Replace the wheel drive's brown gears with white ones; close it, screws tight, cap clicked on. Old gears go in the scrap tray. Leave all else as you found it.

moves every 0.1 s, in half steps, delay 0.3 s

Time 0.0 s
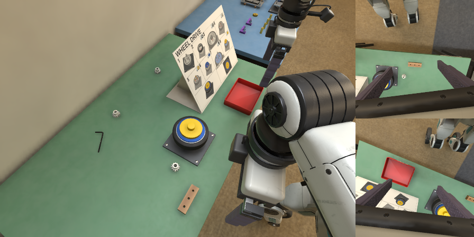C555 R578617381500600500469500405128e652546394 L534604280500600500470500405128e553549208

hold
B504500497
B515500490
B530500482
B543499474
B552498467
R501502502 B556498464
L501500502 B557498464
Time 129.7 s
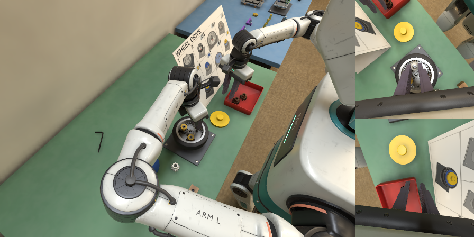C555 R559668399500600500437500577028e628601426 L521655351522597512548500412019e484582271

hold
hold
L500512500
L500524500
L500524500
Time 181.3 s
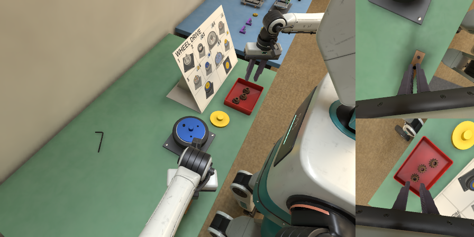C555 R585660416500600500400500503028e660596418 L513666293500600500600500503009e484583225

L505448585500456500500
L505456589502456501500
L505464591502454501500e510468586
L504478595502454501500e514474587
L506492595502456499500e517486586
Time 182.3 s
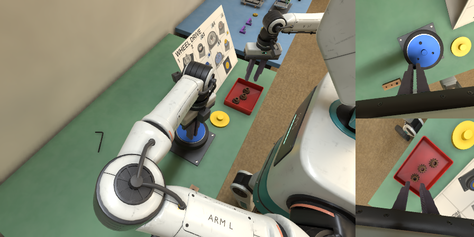C555 R585660416500600500400500503028e660596418 L515649339500600499567500574009e487569270

L500500500
L500502500
L500518500
L501532498
L500528500
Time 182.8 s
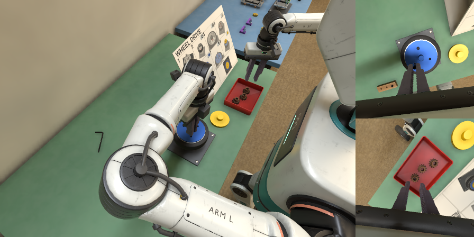C555 R585660416500600500400500503028e660596418 L515650340500600500566500575009e487569271

L500518500
L500514500
L500512500
hold
hold
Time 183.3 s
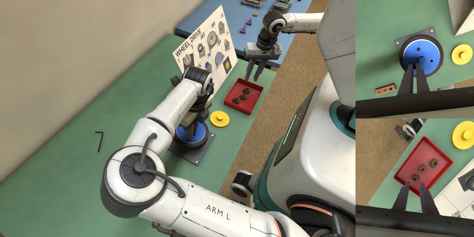C555 R585660416500600500400500503028e660596418 L515656340500600500566500575009e487572272

L500502500499544502500
L500504500499590502500
L500502500500606500500
L500502500499606498500
L500502500500606500500e496512499
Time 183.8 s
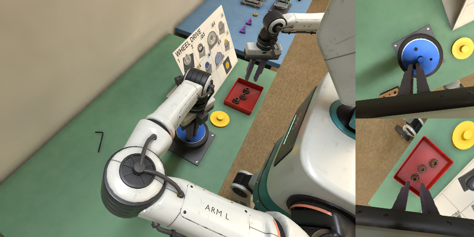C555 R585660416500600500400500503028e660596418 L515656340499600500587501549009e486574272

L500502500500606500500
L500502500500606500500
L500502500500606500500
L500502500500606500500
L500502500498606499500
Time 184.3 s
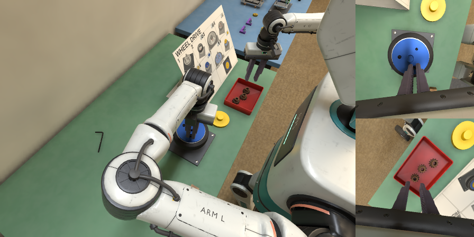C555 R585660416500600500400500503028e660596418 L515656340500600500587501451009e485578272

L500502500498606499500e499508502
L500502500500598500510
L500502500500560500500
hold
L492504500
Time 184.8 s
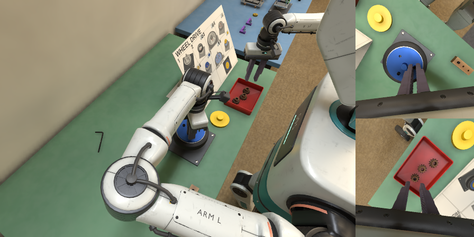C555 R585660416500600500400500503028e660597418 L515656340500600500506500400009e484582272

L485504500
L489502501500500500492
L496500501
hold
hold
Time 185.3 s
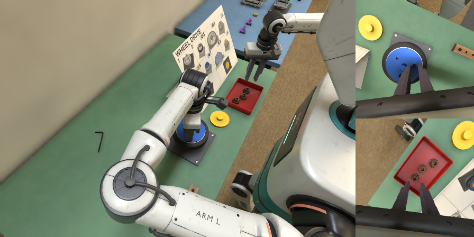C555 R585660416500600500400500503028e660597418 L513657340500600500497500400019e484583271

hold
hold
L520500489
L536500483
L529500502
L505502518
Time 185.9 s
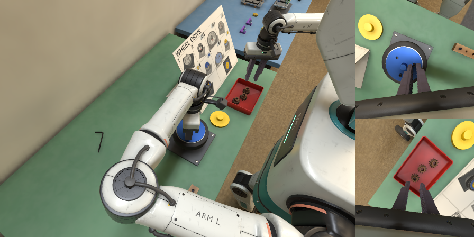C555 R585660416500600500400500503028e660597418 L514657340500600501498501400012e484582271

L479502521
L463500514
L472498496
L494498479
L521500479
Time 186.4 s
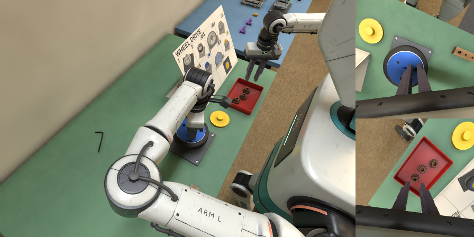C555 R585660415500600500400500503028e660597418 L514657340501600498498498400013e484583273

L537500486
L529502502
L505502520
L479502521
L463500514e498496493
